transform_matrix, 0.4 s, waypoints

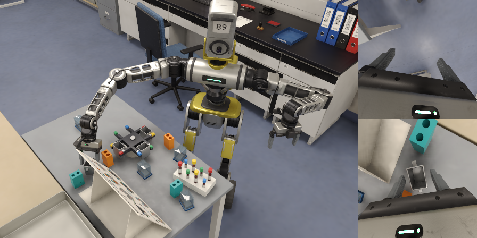R 570 -486 57, 34 4 -94, 13 -99 0, 66. L 299 370 173, 0 0 -100, -46 89 0, 110. Base. Camera 1452 187 1202, -74 -20 -64, -27 96 2
right matrix: 0.932 0.126 0.341 0.570 0.118 -0.992 0.044 -0.486 0.344 0.000 -0.939 0.057; gripper: 0.066
left matrix: -0.887 -0.461 0.002 0.299 -0.461 0.887 -0.001 0.370 -0.001 -0.002 -1.000 0.173; gripper: 0.110
base: 0.000 0.000 0.000

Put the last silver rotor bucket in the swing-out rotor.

right matrix: 0.931 0.127 0.342 0.570 0.119 -0.992 0.043 -0.486 0.345 0.001 -0.939 0.053; gripper: 0.035
left matrix: -0.887 -0.461 0.002 0.299 -0.461 0.887 -0.001 0.370 -0.002 -0.002 -1.000 0.173
